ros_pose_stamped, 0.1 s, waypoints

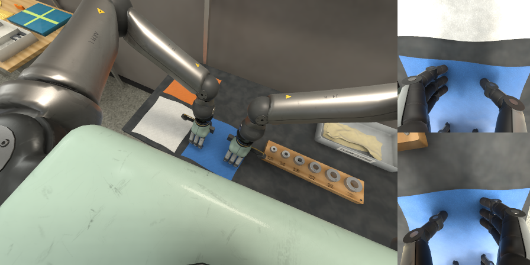R 368 -42 18, -1 0 -100, -99 13 2, 61, tips 0 -41 145, 23 39 146, 0 38 146, -23 39 146. L 386 127 18, -1 1 -100, 99 -14 -1, 62, tips 0 41 145, 23 -39 146, 0 -39 146, -23 -39 146. Base. Camera 112 25 654, 41 17 -90, 39 -92 0
right_pose: {position: {x: 0.3676, y: -0.0423, z: 0.0181}, orientation: {x: 0.659, y: -0.753, z: -0.006, w: 0.004}}
right_gripper: {position: 0.0614}
right_thumb: {thumb_x: 0.0000, thumb_y: -0.0407, thumb_z: 0.1448}
right_index: {index_x: 0.0230, index_y: 0.0386, index_z: 0.1464}
right_middle: {middle_x: 0.0000, middle_y: 0.0384, middle_z: 0.1463}
right_ring: {ring_x: -0.0230, ring_y: 0.0388, ring_z: 0.1464}
left_pose: {position: {x: 0.3856, y: 0.1267, z: 0.0178}, orientation: {x: -0.755, y: -0.656, z: 0.001, w: 0.005}}
left_gripper: {position: 0.0618}
left_thumb: {thumb_x: 0.0000, thumb_y: 0.0407, thumb_z: 0.1447}
left_index: {index_x: 0.0230, index_y: -0.0387, index_z: 0.1463}
left_middle: {middle_x: 0.0000, middle_y: -0.0388, middle_z: 0.1464}
left_ring: {ring_x: -0.0230, ring_y: -0.0387, ring_z: 0.1464}
base: {forward: 0.0000, left: 0.0000, turn_left: 0.000}

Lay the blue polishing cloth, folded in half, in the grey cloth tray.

right_pose: {position: {x: 0.3677, y: -0.0421, z: 0.0175}, orientation: {x: 0.659, y: -0.752, z: -0.009, w: 0.005}}
right_gripper: {position: 0.0565}
right_thumb: {thumb_x: 0.0000, thumb_y: -0.0374, thumb_z: 0.1449}
right_index: {index_x: 0.0230, index_y: 0.0351, index_z: 0.1464}
right_middle: {middle_x: 0.0000, middle_y: 0.0349, middle_z: 0.1463}
right_ring: {ring_x: -0.0230, ring_y: 0.0353, ring_z: 0.1464}
left_pose: {position: {x: 0.3855, y: 0.1267, z: 0.0168}, orientation: {x: -0.755, y: -0.656, z: 0.001, w: 0.004}}
left_gripper: {position: 0.0567}
left_thumb: {thumb_x: 0.0000, thumb_y: 0.0372, thumb_z: 0.1447}
left_index: {index_x: 0.0230, index_y: -0.0353, index_z: 0.1463}
left_middle: {middle_x: 0.0000, middle_y: -0.0353, middle_z: 0.1463}
left_ring: {ring_x: -0.0230, ring_y: -0.0353, ring_z: 0.1463}
base: {forward: -0.0003, left: 0.0007, turn_left: 0.001}
